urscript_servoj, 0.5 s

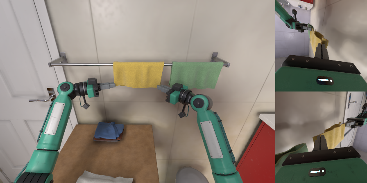R joints 40 12 -10 99 59 -52 151, 752 -111 1160, 71 71 0, -70 71 -7, 3. L joints 50 14 -8 78 95 -71 127, 759 126 1169, 31 -95 1, 95 31 2, 3. Torso joints 640. Base. Head 0 28. Camera 148 0 1459, 88 0 -47, 0 -100 0
servoj([0.6959, 0.2068, -0.1746, 1.7291, 1.0350, -0.9059, 2.6337]) # right
rq_move(249) # right
servoj([0.8767, 0.2504, -0.1373, 1.3563, 1.6592, -1.2386, 2.2225]) # left
rq_move(249) # left
set_torso([0.640])
set_base([0.000, 0.000, 0.0000])
set_head([0.0009, 0.4883])

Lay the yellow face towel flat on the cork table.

servoj([0.6695, 0.2192, -0.1736, 1.7859, 1.0183, -0.9171, 2.6434]) # right
rq_move(255) # right
servoj([0.8099, 0.2664, -0.1341, 1.4870, 1.5993, -1.1697, 2.2720]) # left
rq_move(255) # left
set_base([0.000, 0.000, 0.0001])
set_head([0.0009, 0.4907])
